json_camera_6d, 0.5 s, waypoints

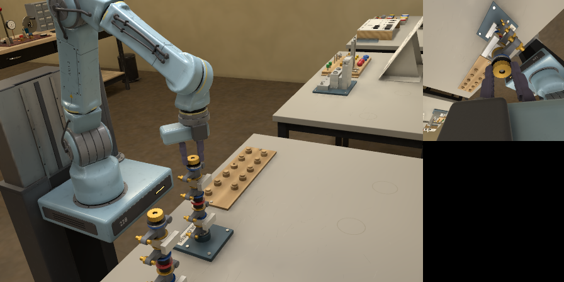R -31 35 909, 8 90 43, -94 21 -25, 27. Base. Camera 666, -9 -90 -43
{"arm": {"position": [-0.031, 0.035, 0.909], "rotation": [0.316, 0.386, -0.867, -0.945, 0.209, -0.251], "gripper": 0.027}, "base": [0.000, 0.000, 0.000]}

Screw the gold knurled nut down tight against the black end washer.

{"arm": {"position": [-0.030, 0.035, 0.907], "rotation": [0.117, 0.421, -0.900, -0.990, 0.127, -0.069], "gripper": 0.017}, "base": [0.000, 0.000, 0.000]}
